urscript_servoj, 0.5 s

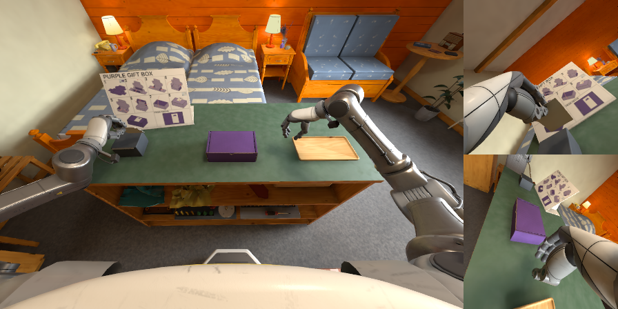R joints 31 50 -18 114 74 -80 -15, 603 -259 153, 0 0 -100, 51 86 0, 22, tips 15 31 134, 25 69 135, 6 70 135, -11 70 131. L joints -1 80 -30 115 -41 -37 117, 599 446 201, 71 4 -70, -70 -5 -71, 0, tips 18 -45 134, 24 -59 135, 7 -59 134, -11 -56 131. Torso joints 795. Base. Head 0 52. Camera 129 1 632, 61 0 -79, 0 -100 0
servoj([0.5332, 0.8683, -0.3204, 1.9925, 1.2901, -1.4021, -0.2534]) # right
rq_move(200) # right
set_thumb([0.015, 0.031, 0.134]) # right
set_index([0.025, 0.069, 0.135]) # right
set_middle([0.006, 0.070, 0.135]) # right
set_ring([-0.011, 0.070, 0.131]) # right
servoj([-0.0140, 1.3942, -0.5161, 2.0100, -0.7185, -0.6535, 2.0465]) # left
rq_move(255) # left
set_thumb([0.018, -0.045, 0.134]) # left
set_index([0.024, -0.059, 0.135]) # left
set_middle([0.007, -0.059, 0.134]) # left
set_ring([-0.011, -0.056, 0.131]) # left
set_torso([0.795])
set_base([0.000, 0.000, 0.0000])
set_head([-0.0019, 0.9089])

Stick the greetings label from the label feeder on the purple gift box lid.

servoj([0.5322, 0.8686, -0.3194, 1.9930, 1.2911, -1.4016, -0.2539]) # right
rq_move(199) # right
set_index([0.025, 0.070, 0.136]) # right
set_ring([-0.011, 0.070, 0.132]) # right
servoj([0.2634, 1.1667, -0.8012, 2.1954, -0.5829, -1.0098, 1.6875]) # left
set_thumb([0.016, -0.048, 0.133]) # left
set_index([0.024, -0.056, 0.134]) # left
set_middle([0.007, -0.058, 0.134]) # left
set_base([0.000, 0.000, 0.0002])
